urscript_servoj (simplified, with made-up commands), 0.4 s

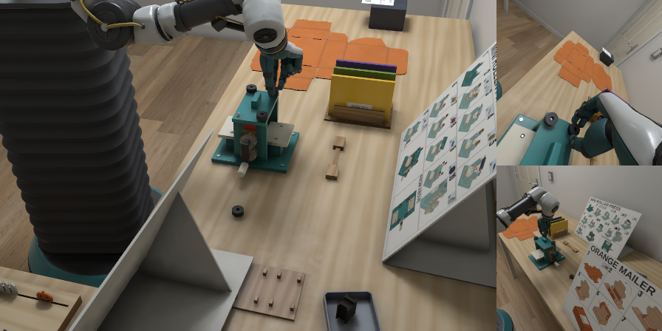R joints 41 21 69 53 -98 -67, 559 -302 138, 1 0 -100, 37 93 0, 19, tips 15 28 125, 25 62 126, 6 62 125, -10 40 66, -21 39 60. Torso joints 428. Base. Camera 522 -1341 720, -2 79 -61, 100 1 -1
servoj([0.7181, 0.3668, 1.2062, 0.9193, -1.7173, -1.1635])
rq_move(205)
set_thumb([0.015, 0.028, 0.125])
set_index([0.025, 0.062, 0.126])
set_middle([0.006, 0.062, 0.125])
set_ring([-0.010, 0.040, 0.066])
set_little([-0.021, 0.039, 0.060])
set_torso([0.428])
set_base([0.000, 0.000, 0.0000])

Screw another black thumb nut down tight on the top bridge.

servoj([0.6757, 0.3764, 1.2629, 0.9148, -1.6740, -1.0645])
rq_move(212)
set_thumb([0.015, 0.027, 0.125])
set_index([0.023, 0.061, 0.126])
set_middle([0.006, 0.054, 0.125])
set_ring([-0.010, 0.041, 0.066])
set_little([-0.021, 0.039, 0.059])
